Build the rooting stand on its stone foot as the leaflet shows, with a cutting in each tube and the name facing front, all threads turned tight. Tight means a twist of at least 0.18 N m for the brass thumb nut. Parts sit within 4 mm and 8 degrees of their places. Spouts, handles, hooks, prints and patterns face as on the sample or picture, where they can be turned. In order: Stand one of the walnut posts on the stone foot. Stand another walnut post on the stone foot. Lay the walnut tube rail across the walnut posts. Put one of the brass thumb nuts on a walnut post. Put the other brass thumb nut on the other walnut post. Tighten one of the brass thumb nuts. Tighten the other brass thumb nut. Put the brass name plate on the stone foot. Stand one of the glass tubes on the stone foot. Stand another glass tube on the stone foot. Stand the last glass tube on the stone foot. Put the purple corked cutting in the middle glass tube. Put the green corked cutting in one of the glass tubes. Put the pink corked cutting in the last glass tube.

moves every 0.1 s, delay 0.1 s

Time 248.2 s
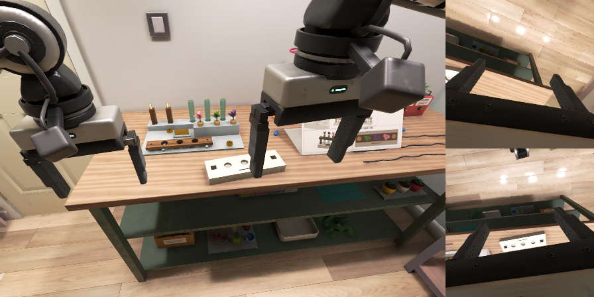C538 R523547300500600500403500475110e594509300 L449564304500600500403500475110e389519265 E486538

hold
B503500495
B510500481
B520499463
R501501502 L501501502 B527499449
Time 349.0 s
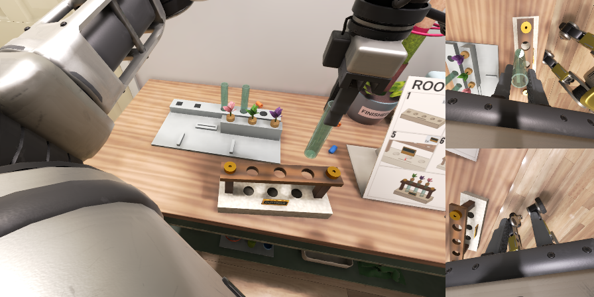C549 R578565271500600500551500414036e612504208 L543556313499600500469500405024e476512337 E540549

L502521494
L501513499
L500506500
hold
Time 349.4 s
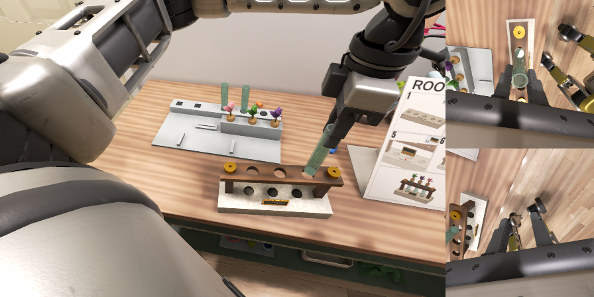C549 R578565271500600500551500414036e612504208 L544564310499600500469500405024e478516337 E540549

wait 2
L500501501
L500504501501499499500
L500508501
L500512500500500500500
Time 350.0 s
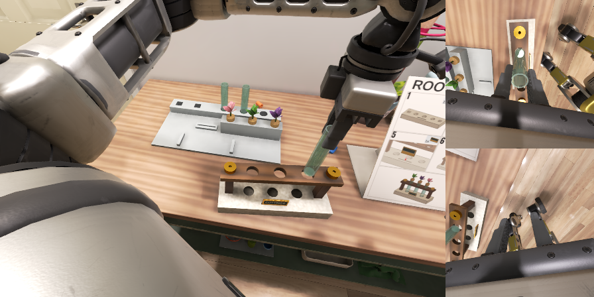C549 R578565271500600500551500414036e612504208 L544565310500600501469501405024e478517338 E540549

L500521499
L500530500
L500535500e499514502
L500536500e500513501
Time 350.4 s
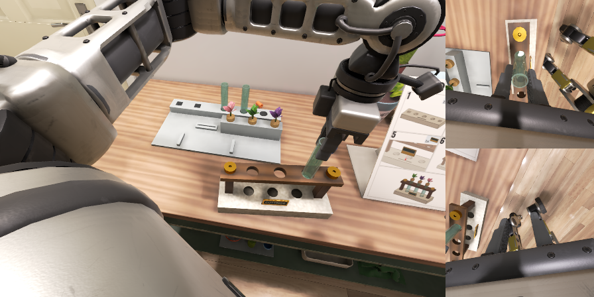C549 R578565271500600500551500414036e612504208 L544576310500600500469500405024e478523338 E540549

L500530500
L500521500
L500514499
L500511500
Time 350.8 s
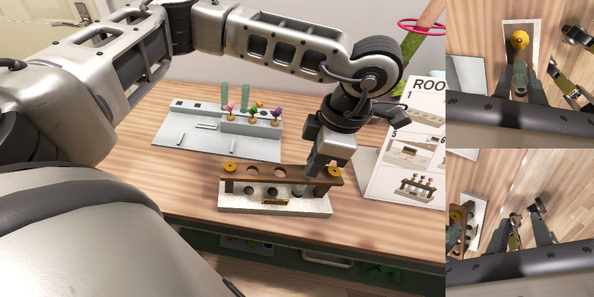C549 R578565271500600500551500414036e612503208 L544587310500600500469500405024e478527338 E540549

L500507500
hold
hold
L499501501
L499497501
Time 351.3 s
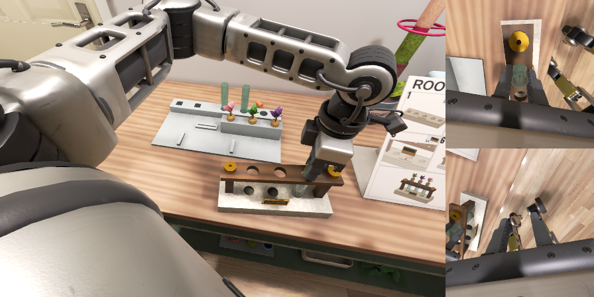C549 R578565271500600500551500414036e612504208 L544588310500600500469501405024e478527339 E540549

L499493501
L500491500
L500494500
hold
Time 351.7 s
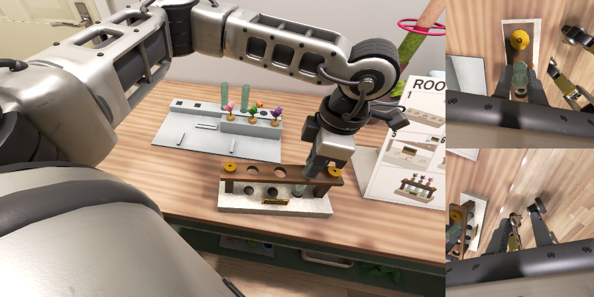C549 R578565271500600500551500414036e612504208 L544586310500600500469500405024e478526338 E540549

hold
hold
L501500499
L501501499
L500504500
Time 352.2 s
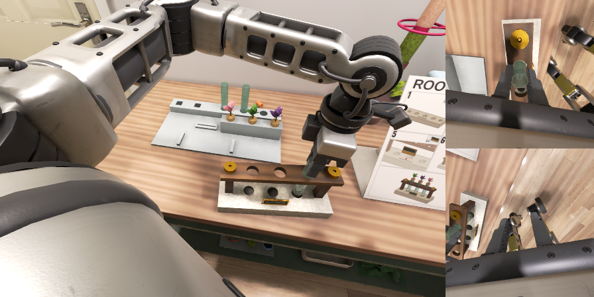C549 R578565271500600500551500414036e612504208 L544586310500600500469500405024e478526338 E540549

L500507500
L500509500
L500508500
L500505500
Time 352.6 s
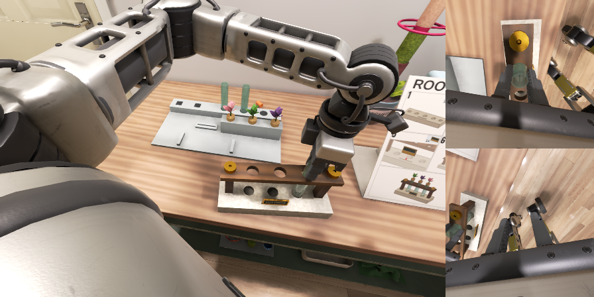C549 R578565271500600500551500414036e612504208 L544588310500600500469500405024e478528338 E540549

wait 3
L499504500
L499503501
L500503501
hold
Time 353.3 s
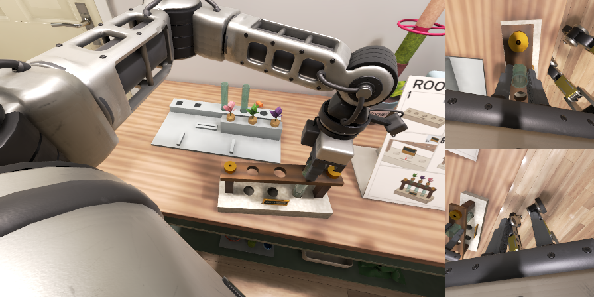C549 R578565271500600500551500414036e612504208 L544588310500600501469501405024e478528338 E540549

L500502499
hold
L499502500
L498502500
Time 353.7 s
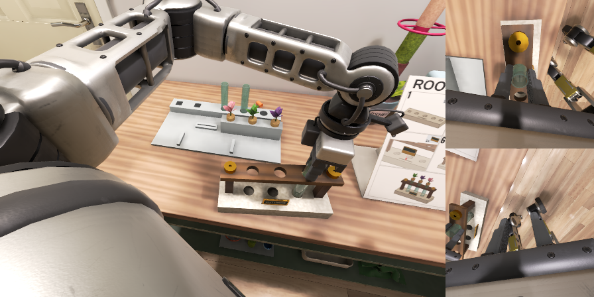C549 R578565271500600500551500414036e612504208 L544588310500600501469501405024e478528338 E540549

hold
L498503500
L499503501
L499503502
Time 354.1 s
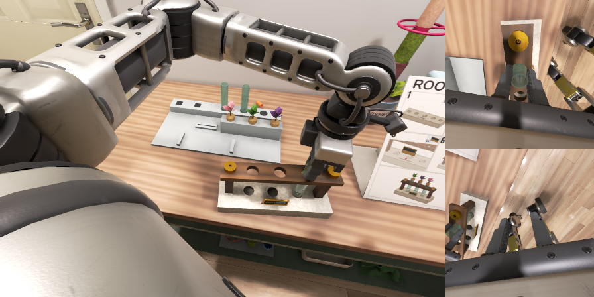C549 R578565271500600500551500414036e612504208 L544588310501600501469501405024e478528339 E540549

L500503502
L501502502
hold
L502503501
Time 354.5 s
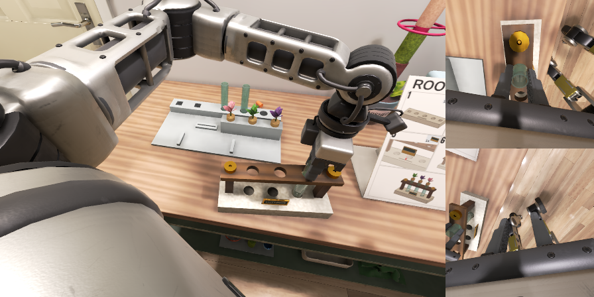C549 R578565271500600500551500414036e612504208 L545588310500600500469500405024e478528338 E540549

L502502500
hold
L502502499
L502502498
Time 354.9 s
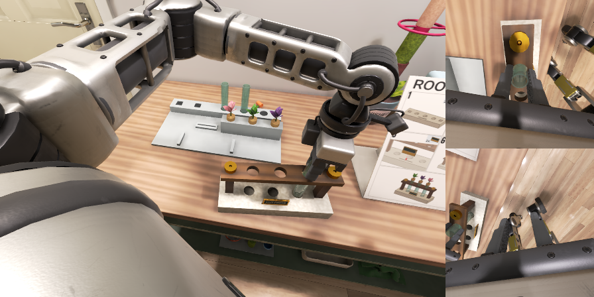C549 R578565271500600500551500414036e612504208 L545588310500600500469500405024e479528338 E540549

L502502497
L502502497
L501502497
L501502496
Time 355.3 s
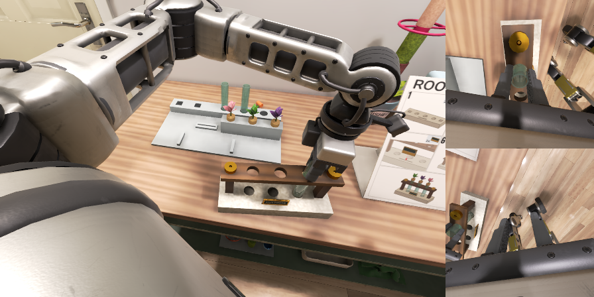C549 R578565271500600500551500414036e612504208 L545589309500600501469501405024e479528338 E540549

L500501498
L500500499
L501501500
L501502500
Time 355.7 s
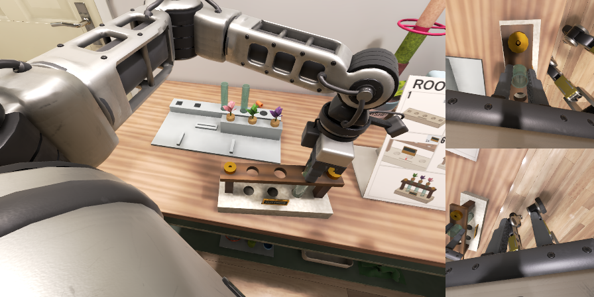C549 R578565271500600500551500414036e612504208 L545589309500600501469501405024e479528338 E540549

L501502500
L500502500
L500502500
L500503500499501499500
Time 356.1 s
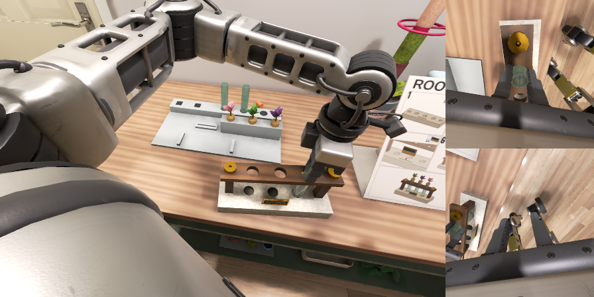C549 R578565271500600500551500414036e612504208 L545590309500600500469500405024e479528338 E540549

hold
L500503499
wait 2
L499503500
L500503500
L500502499
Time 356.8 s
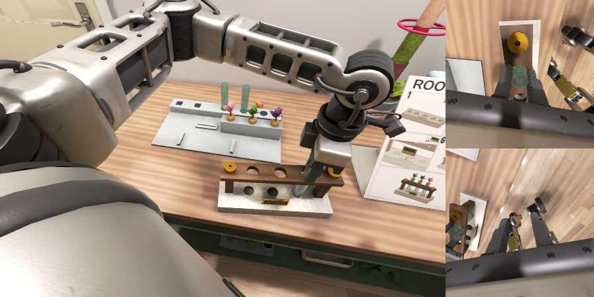C549 R578565271500600500551500414036e612504208 L545590309501600500469500405024e478528338 E540549

hold
hold
L499503499
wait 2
L499502500
L500502501
hold
L501503500
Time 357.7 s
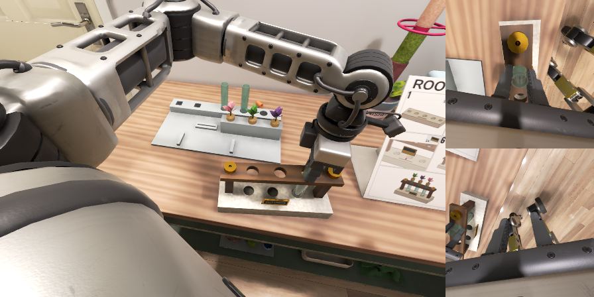C549 R578565271500600500551500414036e612504208 L545590310501600500468500405024e478528339 E540549

hold
L502503499
L502502498
L501502498
L501502497
hold
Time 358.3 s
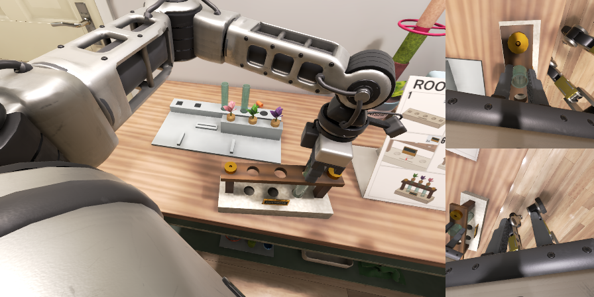C549 R578565271500600500551500414036e612504208 L545590309501600500469500405024e479528338 E540549

L501502496
L500502496
L499502497
hold
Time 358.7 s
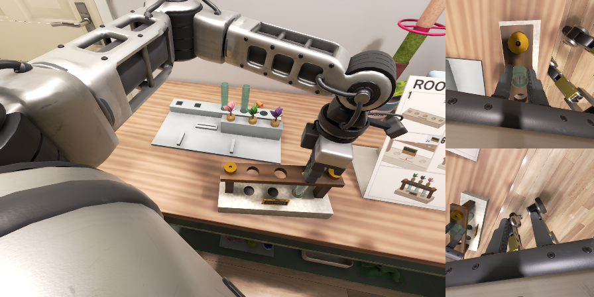C549 R578565271500600500551500414036e612504208 L545590309501600501469501405024e478528338 E540549

L498503498
L498503499
L497502500
L497503501
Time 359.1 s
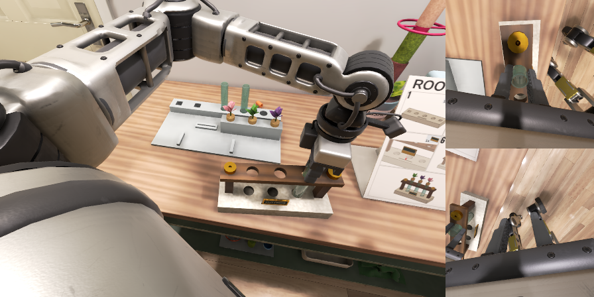C549 R578565271500600500551500414036e612504208 L544590309502600500468501405024e478528339 E540549

L498503501
L499503502
L500503503
L501503503
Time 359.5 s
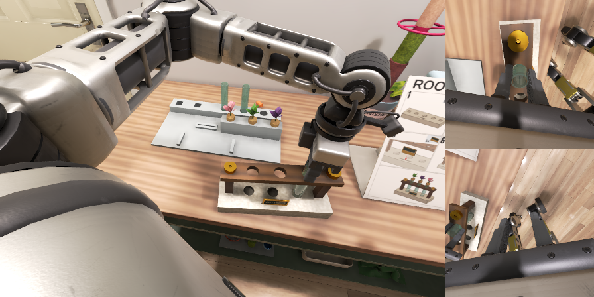C549 R578565271500600500551500414036e612504208 L544590310501600499468500405024e477529339 E540549

hold
L501502501
L502502501
L503503501
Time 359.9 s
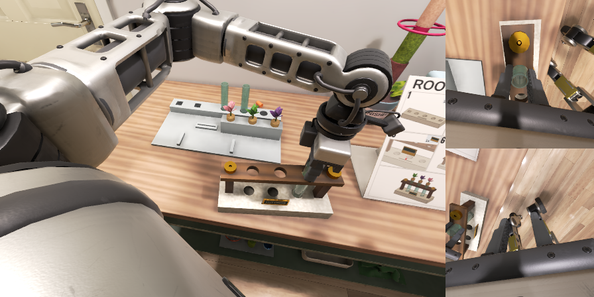C549 R578565271500600500551500414036e612504208 L545590310501600499468499405024e478529339 E540549

L502502500
L503502499
L504502498
hold
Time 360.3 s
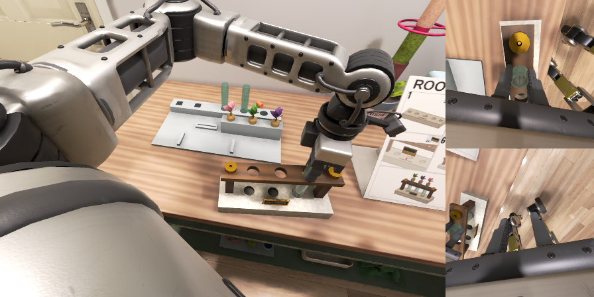C549 R578565271500600500551500414036e612504208 L545590310501600499468500405024e479529338 E540549

L503502498
hold
L501502499
L500502500
L499502500
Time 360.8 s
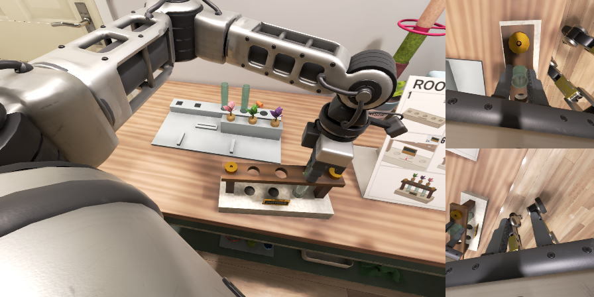C549 R578565271500600500551500414036e612504208 L545590310501600500468500405024e479529338 E540549

L498502500
hold
L498502501
L499503501
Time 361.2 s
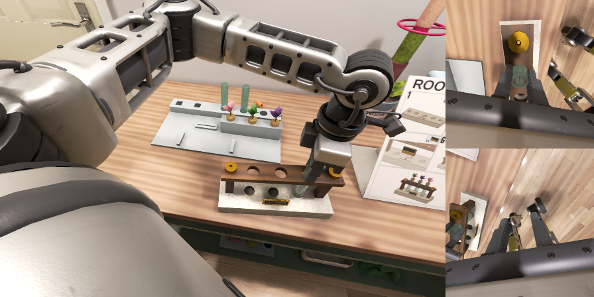C549 R578565271500600500551500414036e612504208 L545590310502600500468500405024e478529339 E540549

L499503500
L499503498
hold
L498503498
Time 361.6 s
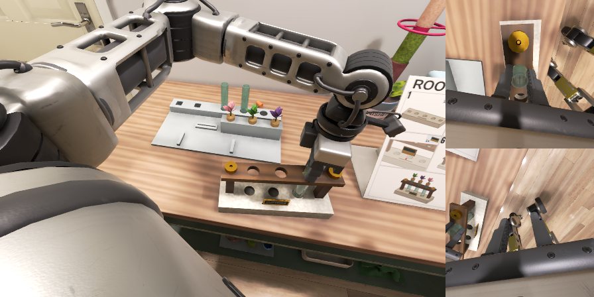C549 R578565271500600500551500414036e612504208 L545590310502600500469500405024e478529338 E540549

L498502497
L497503497
L497503497
L496502497
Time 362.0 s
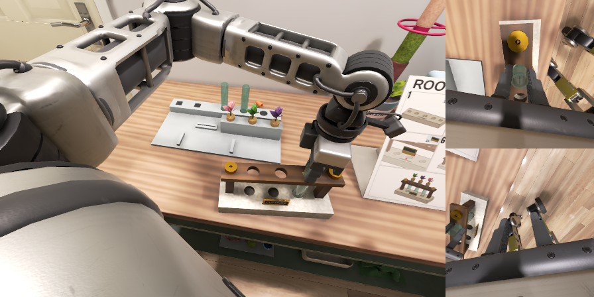C549 R578565271500600500551500414036e612504208 L544590309502600501469501405024e478529339 E540549

L496503497
L496503497
L495503498
L494503498
L494503499
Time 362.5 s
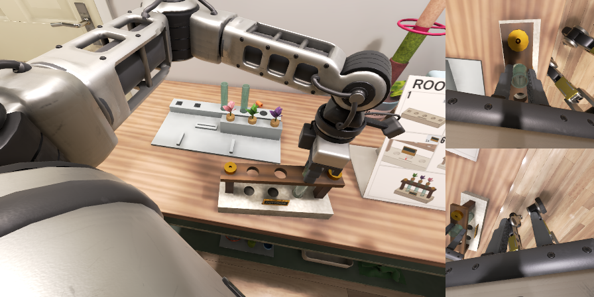C549 R578565271500600500551500414036e612504208 L544590309502600501469501405024e477529339 E540549

L500500500500500500500
hold
hold
hold
hold
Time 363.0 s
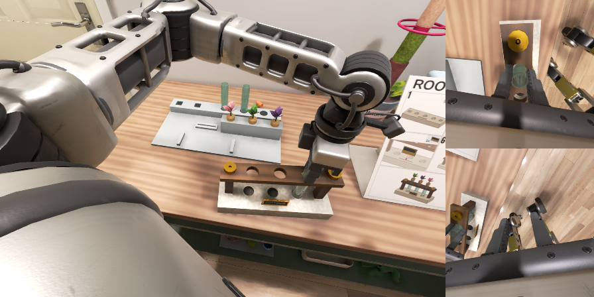C549 R578565271500600500551500414036e612504208 L544590309502600501468501405024e477529339 E540549

L500500500500500500512
hold
hold
hold
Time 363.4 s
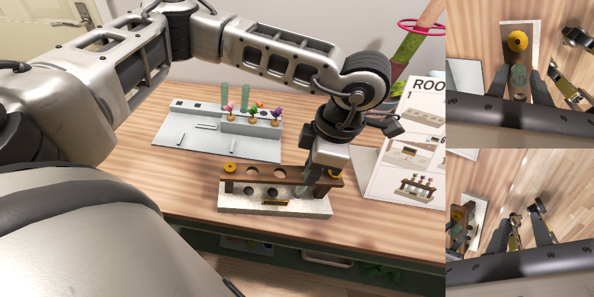C549 R578565271500600500551500414036e612504208 L544590309502600501468501405036e477529339 E540549

hold
hold
hold
L500494500
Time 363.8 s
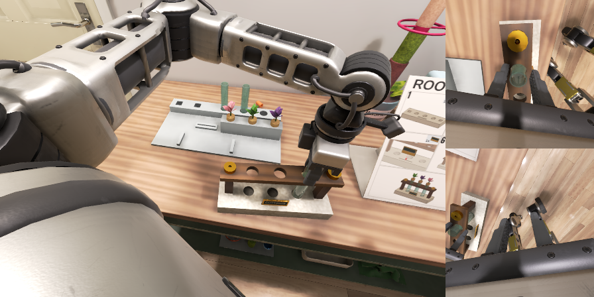C549 R578565271500600500551500414036e612504208 L544590309502600501468501405036e477529339 E540549

L500487500
L500481500
L499477502500500500506
L497472508500497500500
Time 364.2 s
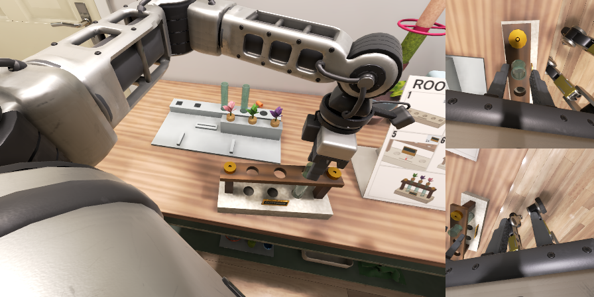C549 R578565271500600500551500414036e612504208 L544582309502600501468501405039e477525339 E540549

L494470517500494500500
L489477534500489501500
L484486548500485501500
L481493555500483500500
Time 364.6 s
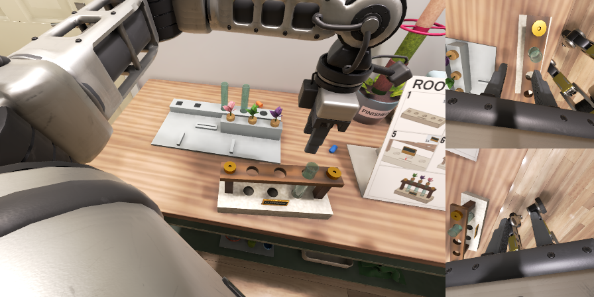C549 R578565271500600500551500414036e612504208 L540572320502600501481501402042e471521340 E540549

L481498557500482500500
L481500557500482501500
L481500557500482501500
L481500557500482501500
